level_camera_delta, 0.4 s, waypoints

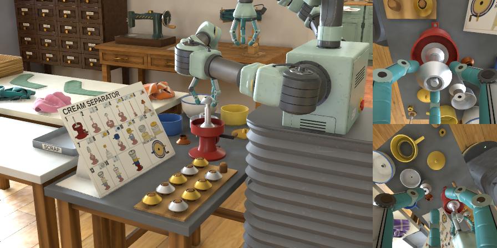R 224 294 1904, 0 100 0, -1 0 -100, 39, tips 0 -28 146, 24 14 146, -24 14 146. L 75 474 1689, 0 100 -1, -100 0 -3, 56, tips 0 35 147, 32 -18 147, -31 -18 146. Base. Camera 675, 0 32 95, 100 0 0

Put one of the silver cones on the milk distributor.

R500500500500500500501t500500500i501500500m500500500 L500521500501500500485t500499500i497502499m503500499 B500500500
